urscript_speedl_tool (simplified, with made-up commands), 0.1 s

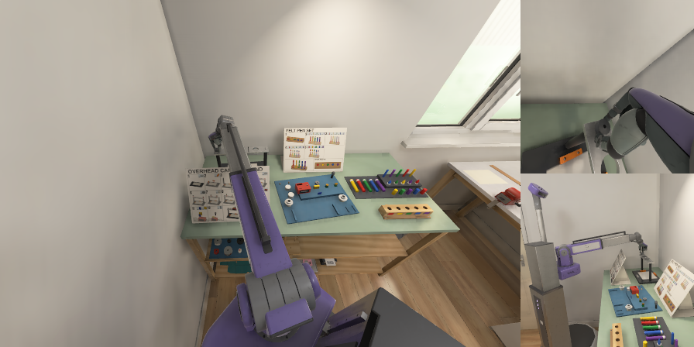R -265 620 870, 0 100 0, -76 0 65, 9, tips 16 27 122, 15 65 123, 7 35 81, -8 30 73, -18 31 64. Base. Head -49 44. Camera 1667, 0 69 72, 100 0 0

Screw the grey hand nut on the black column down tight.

speedl(in_tool([-0.001, 0.001, 0.003, 0.00, 0.00, 0.00]), a=5)
rq_move(216)
set_thumb([0.000, 0.000, 0.000])
set_index([0.000, 0.000, 0.000])
set_middle([0.000, 0.000, 0.000])
set_ring([0.000, 0.000, 0.000])
set_little([0.000, 0.000, 0.000])
set_base([0.000, 0.000, 0.00])
set_head([0.00, 0.00])
